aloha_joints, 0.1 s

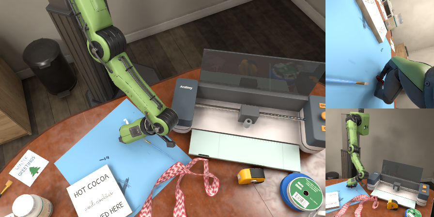R joints 27 25 33 -105 103, 317 -435 761, -37 37 -85, -70 -71 0, 1, tips 18 34 106, 19 56 107, 7 43 72, -10 40 64. Torso joints 798. Camera 597 -742 1634, -21 45 -87, 93 36 -3
[0.472, 0.442, 0.570, -1.829, 1.795, 0.01, 0.018, 0.034, 0.106, 0.019, 0.056, 0.107, 0.007, 0.043, 0.072, -0.010, 0.040, 0.064, 0.798]

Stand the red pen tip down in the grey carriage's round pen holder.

[0.450, 0.448, 0.634, -1.873, 1.792, 0.00, 0.018, 0.037, 0.105, 0.019, 0.052, 0.106, 0.007, 0.043, 0.069, -0.010, 0.040, 0.061, 0.798]
